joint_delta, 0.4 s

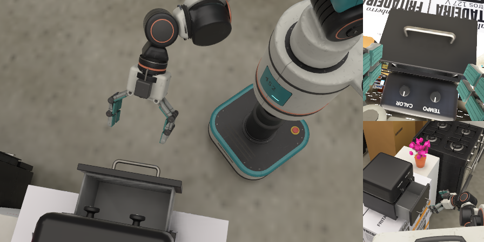R joints 22 18 145 45 66 -68, 606 -53 1198, 62 45 -65, -59 81 0, 120. Torso joints 275. Camera 639 192 1968, -16 -25 -95, -82 58 -1

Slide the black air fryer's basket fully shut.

R522647609637548392500
